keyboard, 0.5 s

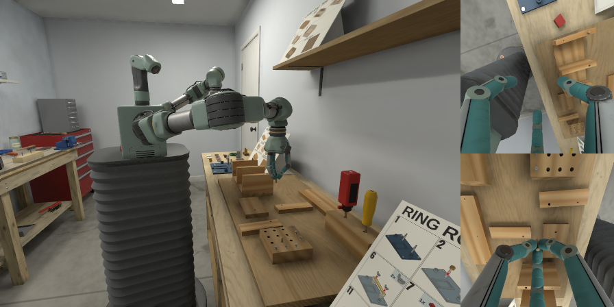R 170 268 797, 0 100 -1, -94 1 34, 4, tips 0 -9 147, 9 5 147, -10 6 147. L -73 111 1177, 0 100 0, 93 0 38, 76, tips 0 46 147, 39 -23 147, -40 -23 146. Base. Camera 462, 0 22 97, 100 1 0

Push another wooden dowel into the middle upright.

R> a6 w116 x4 L> x1
